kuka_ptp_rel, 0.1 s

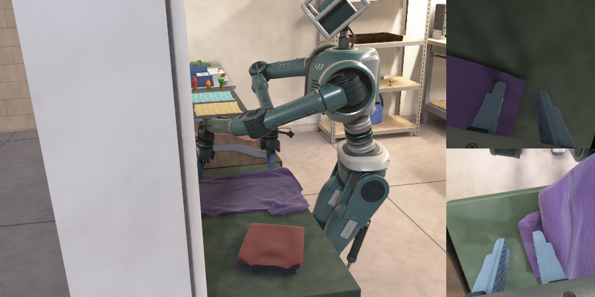R joints 83 26 -119 121 67 -67 -95, 295 -83 829, 0 -1 -100, -28 96 -1, 30. L joints 69 1 -88 51 59 -72 69, 587 6 829, 25 4 -97, 23 -97 1, 36. Torso joints 435. Base. Camera 314 1706 1555, 9 -94 -34, -100 -8 -5

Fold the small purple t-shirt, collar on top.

R: PTP_REL {A1 -0.47, A2 -0.18, A3 -0.24, A4 -0.52, A5 -0.45, A6 0.30, A7 -0.04}
L: PTP_REL {A1 -0.34, A2 -0.34, A3 -0.03, A4 -0.76, A5 -0.17, A6 0.44, A7 -0.25}
